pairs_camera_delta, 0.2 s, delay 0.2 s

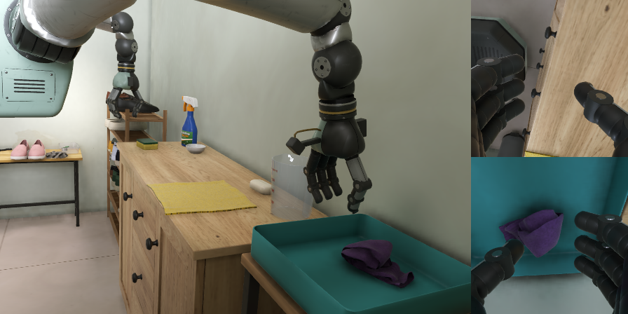R 186 71 681, 12 93 34, -45 -26 85, 46, tips 0 -33 145, 23 31 147, 0 31 147, -23 30 147. L -399 -160 1393, -7 97 22, 83 -6 56, 45, tips 0 32 145, 23 -30 146, 0 -30 147, -23 -30 147. Base. Camera 353, 7 -97 -22

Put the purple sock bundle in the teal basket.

R: position x=+26 y=+12 z=+21 rotation rx=-5.7 ry=-1.0 rz=-2.8 grip=+1 thumb thumb_x=+0 thumb_y=+0 thumb_z=+0 index index_x=+0 index_y=+0 index_z=+0 middle middle_x=+0 middle_y=+0 middle_z=+0 ring ring_x=+0 ring_y=+0 ring_z=+0 | L: position x=+0 y=+0 z=-1 rotation rx=+0.0 ry=+0.0 rz=+0.0 grip=+1 thumb thumb_x=+0 thumb_y=+0 thumb_z=+0 index index_x=+0 index_y=+0 index_z=+0 middle middle_x=+0 middle_y=+1 middle_z=+0 ring ring_x=+0 ring_y=+0 ring_z=+0 | base forward=+0 left=+0 turn_left=+0.0
